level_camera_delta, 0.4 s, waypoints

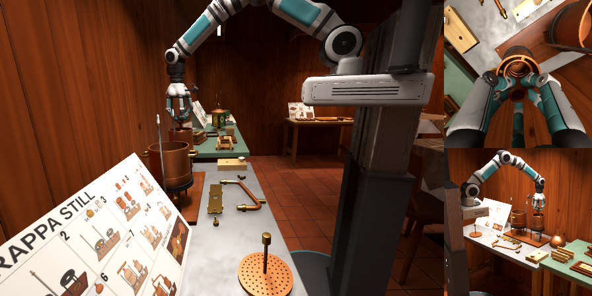R -195 104 926, 2 100 -1, -99 1 -10, 26, tips 0 -21 145, 20 -6 146, 13 17 145, -11 17 145, -19 -6 146. Base. Camera 425, 0 26 96, 100 2 0

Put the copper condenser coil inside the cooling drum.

R500501500500500500488t500499500i501500501m501500501r499500501l499500501 B500500500
